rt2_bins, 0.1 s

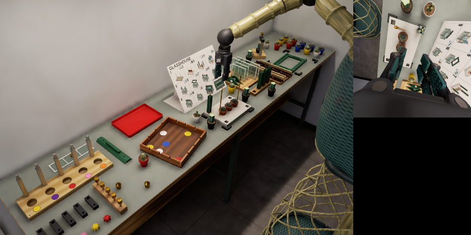R 770 -44 251, 0 0 -100, 100 -2 0, 38. Base. Camera -73 1218 1134, 54 -57 -62, -73 -69 0

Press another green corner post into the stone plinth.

0 126 110 132 128 128 128 169 128 128 128
